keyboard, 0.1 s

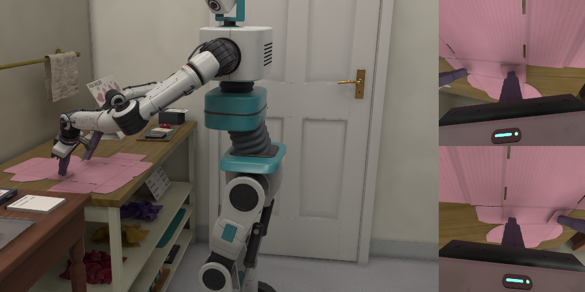R -520 541 1812, -46 89 -4, -29 -19 -94, 0. L -569 553 1652, -33 84 43, -28 35 -90, 0. Base. Camera 577, 0 26 96, 100 -1 0

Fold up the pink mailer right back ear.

R> d7 w21 i2 l1
